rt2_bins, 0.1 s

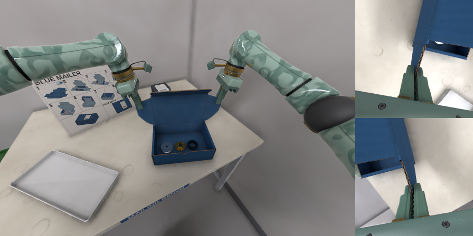R 614 -180 204, -2 20 -98, 100 7 -1, 3. L 579 154 204, 2 -20 -98, -99 -12 1, 3. Base. Head 0 42. Camera 177 0 496, 74 0 -67, 0 -100 0

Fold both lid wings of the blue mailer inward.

0 127 128 128 127 128 125 255 128 128 128 128 128 131 255 128 128 128 128 128
